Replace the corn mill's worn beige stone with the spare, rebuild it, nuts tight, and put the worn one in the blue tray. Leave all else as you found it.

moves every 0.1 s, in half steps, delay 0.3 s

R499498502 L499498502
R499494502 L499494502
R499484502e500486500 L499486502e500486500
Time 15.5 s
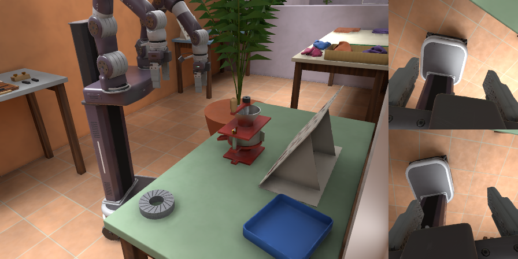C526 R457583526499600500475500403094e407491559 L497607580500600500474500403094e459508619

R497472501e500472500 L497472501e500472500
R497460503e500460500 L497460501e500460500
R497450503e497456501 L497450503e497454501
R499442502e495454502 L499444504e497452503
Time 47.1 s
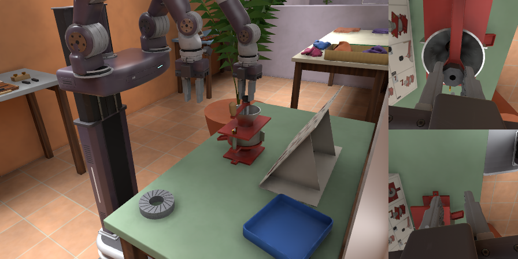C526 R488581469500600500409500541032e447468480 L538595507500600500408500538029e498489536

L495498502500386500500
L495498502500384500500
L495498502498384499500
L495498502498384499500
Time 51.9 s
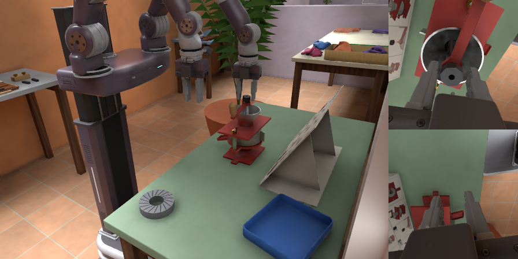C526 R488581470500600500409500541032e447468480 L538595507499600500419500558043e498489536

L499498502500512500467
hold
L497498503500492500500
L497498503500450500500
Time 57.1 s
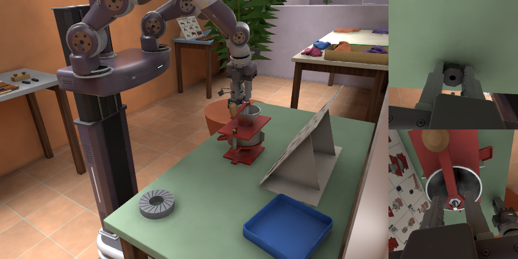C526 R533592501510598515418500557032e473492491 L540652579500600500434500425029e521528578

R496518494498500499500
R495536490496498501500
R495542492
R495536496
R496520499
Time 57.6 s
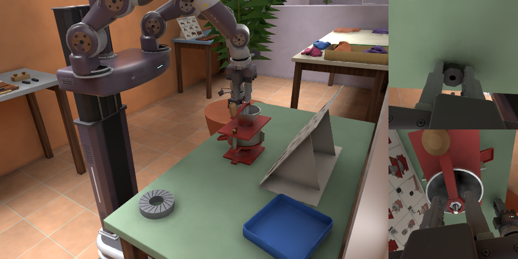C526 R533596500510599513417500556032e474495491 L540652579500600500434500425029e521528578

hold
hold
R498498499500500500468
hold
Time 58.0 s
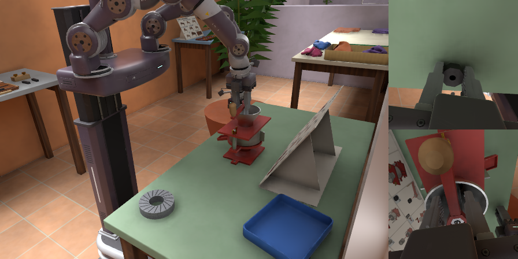C526 R533601499509599513417500556032e475498491 L540652579500600500434500425029e521528578

hold
hold
hold
hold
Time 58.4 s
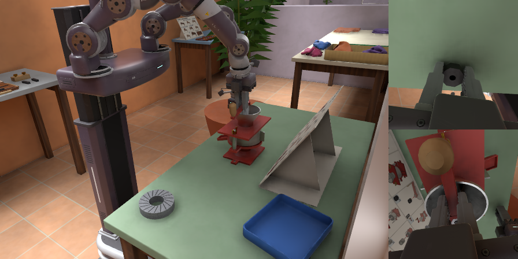C526 R533601499509599513417500556015e476498491 L540652579500600500434500425029e521528578

R498490499495500502500 L498502499
R498480499490500505500 L498500499500500500514
R497474501487500506500
R497470501487500506500 L498494499
R498464499492500504500 L498472499
R494462500 L499448497500500500487
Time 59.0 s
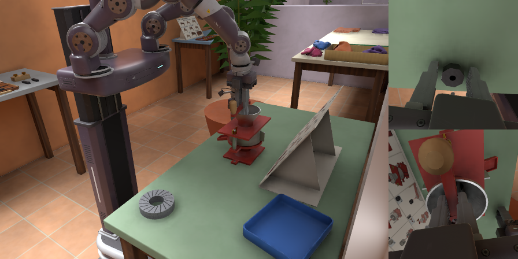C526 R533598499506600506417501556015e475497493 L540653579500600500434500425043e521528578

R480468503497500501500 L498424487500508500500
R466482507 L501408473500520500500
R440512512497502503500 L508408450500538500500
R417540519497502503500 L513420430500554500500
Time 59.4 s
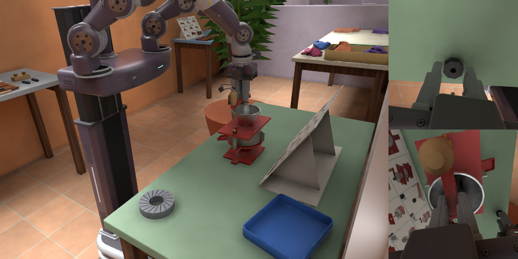C526 R532592500505600503417502556015e473492494 L540643578500600500432500427030e520519577

R407554521497500503500 L516432416499566502500
R409556522497500503500 L517438408499570502500
R418562519497500503500 L517442406500572500500
R424574517497500503500 L517442406500574500500
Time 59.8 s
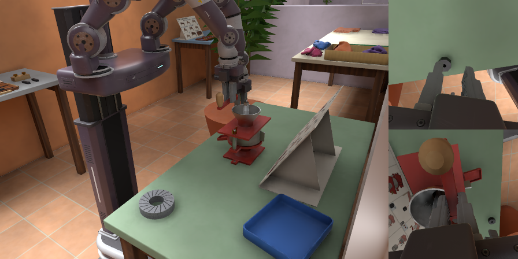C526 R514600504503600501417502556015e469488498 L543624563500600500408500462030e516504567

R437586515 L517440406499574502500
R452594510499502502500 L515442406499572502500
R470600506 L519444402500574500500
R485602501498500499500 L517456408500570500500
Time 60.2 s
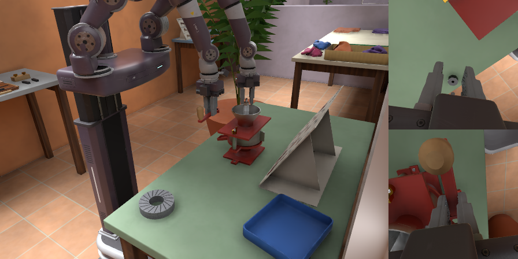C526 R499617508501600499418502557015e470494502 L548612543500600500401500515030e512497555

R494604500 L509490433498550499500
R496600501 L504522465497528501500
R498584499 L501522485
R502560501
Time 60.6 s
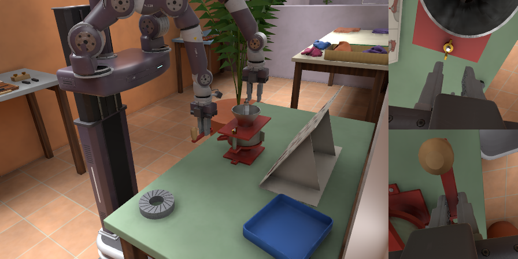C526 R496637508500600498418501557015e476513505 L551606528500600500415500552030e509496546

R500542500
R498530499 L496498501
R498516499
R499506497500500500500
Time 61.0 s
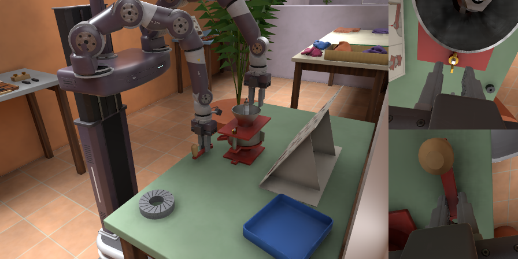C526 R496652508501600498418502557015e478527506 L551609526499600500418500557030e510499545

hold
hold
hold
hold
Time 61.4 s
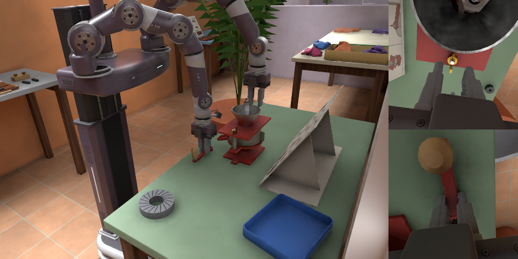C526 R496654508501600499418501557015e478529506 L551609527500600500418500557030e510499545

L497498497
L498496495
L499496497
hold
hold
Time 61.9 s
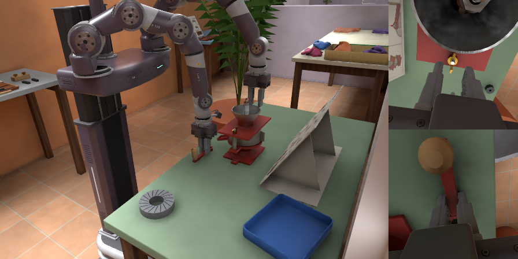C526 R496654508501600499418501557015e478529506 L551609526500600500418500557030e510499545

hold
R498502499
R498500499500500500517
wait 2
R498496499
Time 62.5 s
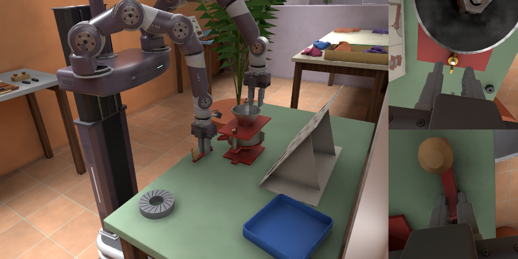C526 R496654508501600499418501557015e478529506 L551609526500600500418500557030e510499545

R498492499
R498474499
R498450499500500500497
R498420499
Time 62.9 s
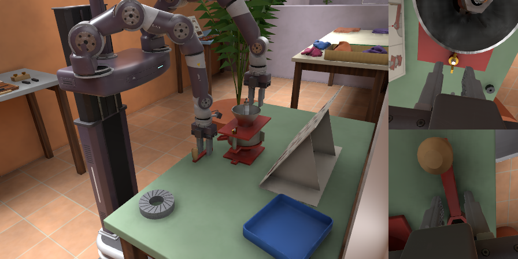C526 R497654508501600499418501557032e478529506 L551609526500600499418500557030e510499545

R499398497
R508388490 L496498499501502498500
R520392482
R534400470 L498498499500500500500
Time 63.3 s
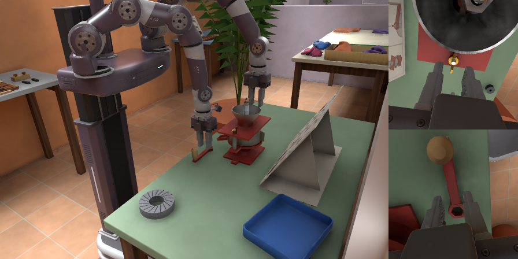C526 R497641508501600499418502557029e476514505 L551609526499600500418500557030e510499545

R549410458
R562424448
R572436443501500503500
R578448439
